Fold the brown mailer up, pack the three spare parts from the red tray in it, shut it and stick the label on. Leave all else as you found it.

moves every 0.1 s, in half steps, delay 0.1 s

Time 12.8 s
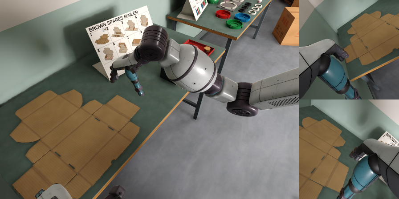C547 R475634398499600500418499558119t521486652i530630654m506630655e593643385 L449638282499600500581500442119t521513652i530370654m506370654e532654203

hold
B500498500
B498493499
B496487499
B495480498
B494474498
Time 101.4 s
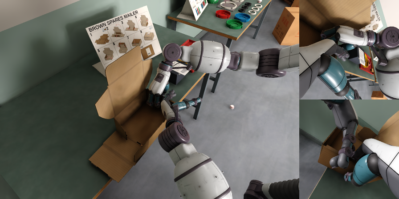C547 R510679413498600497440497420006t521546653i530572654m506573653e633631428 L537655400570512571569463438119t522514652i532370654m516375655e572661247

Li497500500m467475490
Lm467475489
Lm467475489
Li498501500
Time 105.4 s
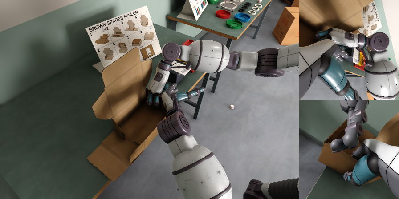C547 R509678413498600497440497420006t523547653i530573654m506573653e633631429 L538641399571508570565453439119t521514652i530370654m505370654e570660248

hold
hold
hold
hold
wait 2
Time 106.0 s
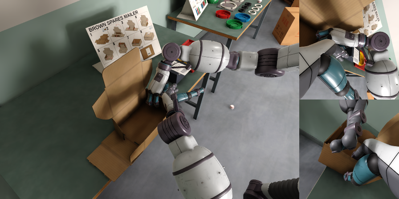C547 R509678413498600497440497420006t522546653i529572655m506573653e633631428 L538642399571508570564453439119t521514652i530370654m506370654e570660248

hold
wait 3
Rt501509497i500493498m500497499 L488490467499500504500t500491502i500506501m500503500
Rt502518494i500488496m501494498 L475478435498500508500t500488502i500509501m500506500
Rt503526489i500482493m501491496 L460478414496500513500t500486501i500511501m500509500
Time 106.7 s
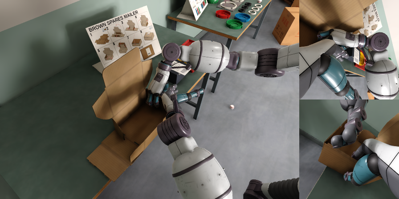C547 R509678413498600497440496420005t522547653i529572655m506573653e633631428 L536641395571509570565454440117t522510653i530374654m506371654e570660247

Rt503526489 L455488416495502517500t500488500i500510500m500511500
R503502497500498500500t503526489i500482493 L445498422495502522500t500490500i500511500m500511500
R506502496500496500500 L442506427495502523500t500490500i500511500m500511500e466472435
R509502492500494500500 L441514429492502525500t500489500i500511500m500511500e470470438
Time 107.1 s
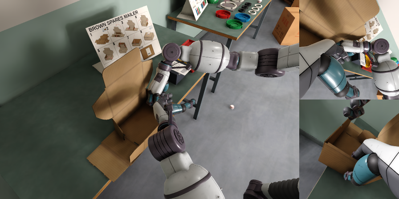C547 R509678413498600497440496420003t523548653i531571655m506572653e633631428 L527639379569521569571461441088t522494653i530388655m506384654e563655232

R509502492500492500500t501520493i499486495m500494498 L440516431491502527500t500489500i500511500m500511500
R506500494t500507498i499495498m500498499 L439518434493502529500t500497500i500504500m500511500
R503502497t499500500i499500500m500501500 L439526436493502529500t500498500i500504500m500505500
Rt500500499i500501500 L437532440491502529500t500498500i500503500m500505500
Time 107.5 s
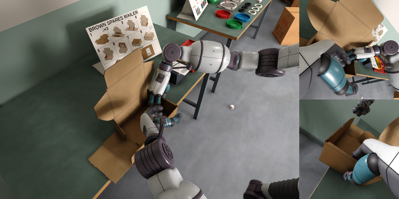C547 R510678412498600497443496418005t523547653i531572655m506572653e634631429 L515643365564538567577472442066t522485653i530399655m506398654e557649219

Rt500500499m500501500 L439536443491502529500t500498500m500500499
Rt500500499i500501500m500501500 L438540444491500529500t500488499i500509499m500504499
R500494500t500498500i500503500m500504500 L442544446491500527500t500499500i500501500m500502500
R500462500t499491500i500507499m500508500 L443550448491500527500t500494499i500504499m500504500
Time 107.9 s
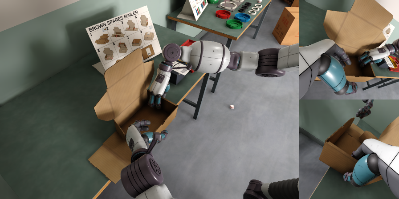C547 R510679412498600497443496418008t523545652i531574655m506574653e634631429 L502651353556554563581484443055t522479653i530405654m506401654e553642209

R499424502t499485501i500511499m500511501e496476524 L446554453493502527500t500505500i500496500m500500501e502484473
R499402502t499486500i499511499m500513501e495468530 L451562457494502525500
R501406498501502498500t499488500i499510500m500513501 L457572463493500523500
R495430484501514498500t499490500i500510500m500512500 L465580472495500517500
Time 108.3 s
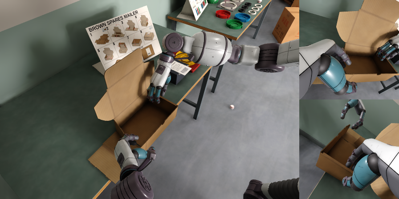C547 R511664412498600498443497418035t522531653i530586654m506587654e633627432 L491662343546566560582496442059t522481653i530403654m506402655e553639203

R487456469501526498500t500489500i500510500m500512500 L477582480496500511500
R484486459501534496500t500488500i500511500m500511500 L488556490
R481502456501536496500t500489500i500510500m500510500 L497522497499498504500
R482516457503536499500
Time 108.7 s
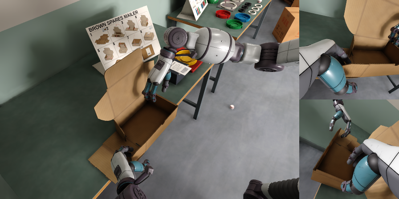C547 R508656406500600499429499429061t521518653i530598654m506602654e633627433 L486676340541570558582500442060t522482653i530402654m506402655e555639202

R484532457503536499500m500502500
R486552460503536499500m500499500 L500500500
R484572464503532499500m500498500
R489598469503524499500
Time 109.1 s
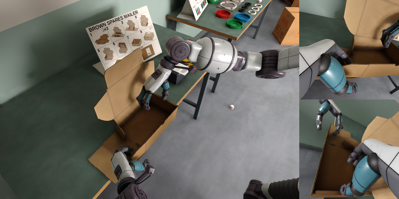C547 R505661398501600501414501449075t517509652i530603654m506605654e633632427 L486675340540571558582501443060t522482653i530402654m506402655e555639202

R497632478498514499500t507507501
R494506506498500499500t514509502i500503500m500502500
R493500515494496504500t519516503
R488494513t524516502
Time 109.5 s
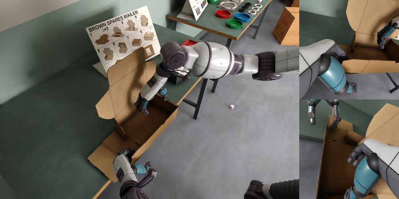C547 R504662395513599510411516456078t515506653i530604654m506605654e626632424 L488678338541571558582499443060t522482653i530402654m506402655e556639202

R503510499t504502500
Rt499497500
Rt495498500i500498500
R502516494496506507500t497501500
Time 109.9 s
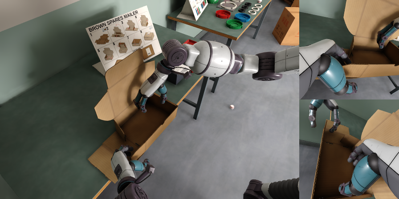C547 R503662396506600505411507456074t524512653i530606654m506606654e629633425 L487675340540571558582501443060t522482653i530402654m506402655e555639202

R502534492493512510500t499506500i500496500m500499500
R507548490491514510500t500501500i500499500m500498500
R507548490493510508500t500499500
R505550491
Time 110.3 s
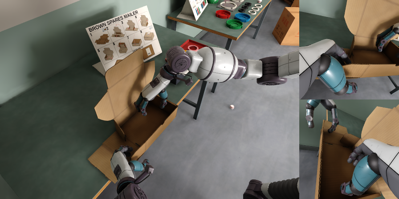C547 R503669394500600500407500462068t522515653i530603654m506605654e635637422 L486675340540571558582500443060t522482653i530402654m506402655e555639202

R502554494499502502500
R501548498
R500540500
R500532500
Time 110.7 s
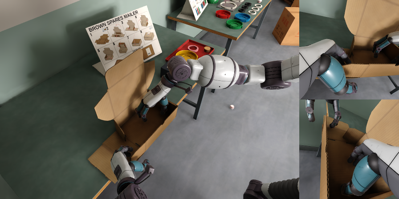C547 R503678393499600499407499464070t522513653i530603654m506604654e638640418 L486676340540571558582501443060t522482653i530402654m506402655e555639202

R503532499
R502522501
hold
R502520501
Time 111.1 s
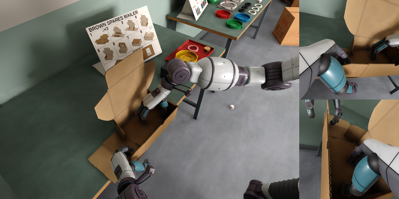C547 R503681393499600500407499464071t521513653i530603654m506604654e638641417 L487675340540571558582501443060t522482653i530402654m506402655e555639202

Rm500499501
Ri500500501
L496492494
Rm499499501 L489472467
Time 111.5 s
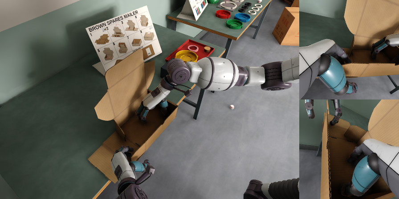C547 R503681393499600500407499464070t521512653i530603655m506603654e638641417 L487676340540571558582500443060t522482653i530402654m506402655e555639202

L482450450500502500500
L477430459500504500500
R502510501i500501500 L480436491500506500500
R501474503 L483474532500508500500
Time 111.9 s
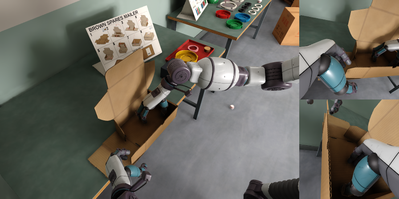C547 R503681393499600500407499464070t521512653i530602655m505603655e638641417 L484665332541571558581501442060t522482653i530402654m506402655e553633195

R501436503t501501501 L492524556501508498500
R499402504 L497562549501506498500
R500412500m501501500 L500574525
Rt500500499 L502552507
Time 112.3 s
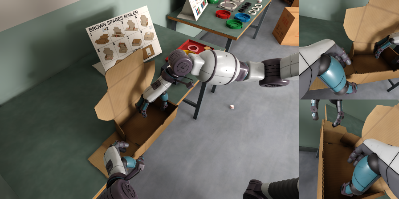C547 R503667394498600500407498464069t522513654i530603655m505603655e637639420 L482670341544570556578500438060t522482653i530402654m506402655e547635202

R497506495 L502520501
R496562499
R498592499
R502584501
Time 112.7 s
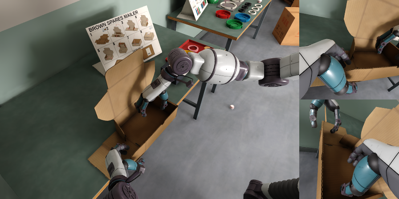C547 R503671393499600499407499464070t522513653i530603655m506604655e636638420 L482675341544570556578500438060t522482653i530402654m506402655e549637204

R502552501
R500534500
R501532498
hold
